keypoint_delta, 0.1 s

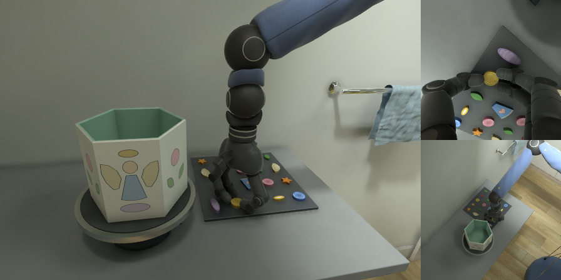R 75 393 488, 0 100 0, -68 0 73, 21, tips 0 -24 158, 15 19 160, -15 21 160. Camera 408, 1 42 91, 100 -2 0

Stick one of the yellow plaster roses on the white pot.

R502501488491501511511501490t500505498i500496499m500495498
